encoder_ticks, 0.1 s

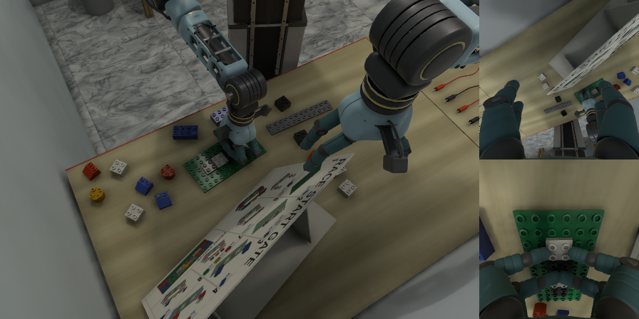R joints -22 5 -32 104 -16 -82 0, 264 -109 5, 10 -12 -99, 83 56 2, 20, tips 19 -18 107, 19 18 107, -19 6 107, -19 -6 107. L joints 74 24 -71 96 -103 103 -23, 461 61 330, 0 0 -100, -2 -100 0, 112, tips 19 66 131, 19 -66 131, -19 -66 131, -19 66 131. Torso joints 842. Base. Camera 715 -125 792, -48 3 -88, 6 100 0
1803,2107,1684,3234,1864,1113,2045,20,19,-18,107,19,18,107,-19,6,107,-19,-6,107,2892,2326,1238,3141,873,3224,1784,112,19,66,131,19,-66,131,-19,-66,131,-19,66,131,842,0,0,2048

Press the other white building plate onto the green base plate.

1800,2107,1677,3237,1850,1110,2053,25,19,-21,107,19,21,107,-19,9,107,-19,-9,107,2893,2327,1239,3143,874,3226,1785,112,19,66,131,19,-66,131,-19,-66,131,-19,66,131,841,0,0,2048
